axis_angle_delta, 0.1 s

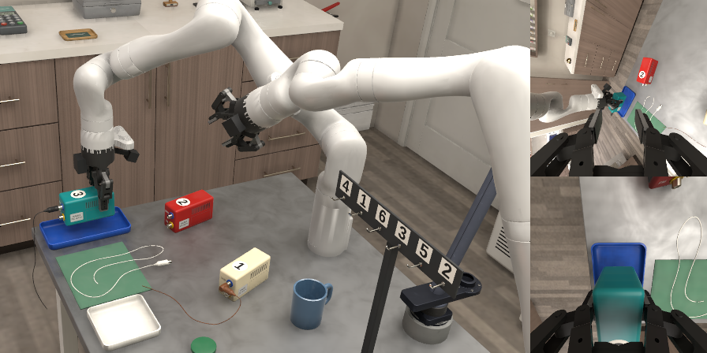R 563 -573 92, 0 0 -100, -8 100 0, 49. L 361 -334 365, 18 -74 -65, -40 55 -74, 47. Camera 877 793 994, -42 -75 -51, -90 43 10

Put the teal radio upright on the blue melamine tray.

right position: -0.1 0.0 -1.7; rotation: 0.28 -0.96 -0.08 0.1; gripper: 4.0
left position: 0.0 0.0 0.0
